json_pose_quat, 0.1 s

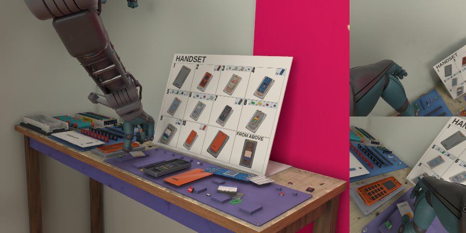R 252 -218 25, 7 14 -99, 93 34 11, 27, tips 16 18 106, 16 76 107, 6 44 74, -10 40 66. L 340 -21 445, 0 0 -100, -100 0 0, 96, tips 15 12 123, 21 -106 124, 4 -106 125, -13 -107 122. Base. Camera -343 -997 296, 68 71 -18, 73 -69 2
{"right": {"position": [0.252, -0.218, 0.025], "rotation": [0.014, -0.569, -0.819, -0.079], "gripper": 0.027, "thumb": [0.016, 0.018, 0.106], "index": [0.016, 0.076, 0.107], "middle": [0.006, 0.044, 0.074], "ring": [-0.010, 0.040, 0.066]}, "left": {"position": [0.340, -0.021, 0.445], "rotation": [0.000, -0.707, 0.707, 0.000], "gripper": 0.096, "thumb": [0.015, 0.012, 0.123], "index": [0.021, -0.106, 0.124], "middle": [0.004, -0.106, 0.125], "ring": [-0.013, -0.107, 0.122]}, "base": [0.000, 0.000, 0.000]}

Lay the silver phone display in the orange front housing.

{"right": {"position": [0.252, -0.218, 0.024], "rotation": [0.006, -0.457, -0.888, -0.056], "thumb": [0.016, 0.017, 0.106], "index": [0.016, 0.077, 0.107], "middle": [0.007, 0.043, 0.074]}}
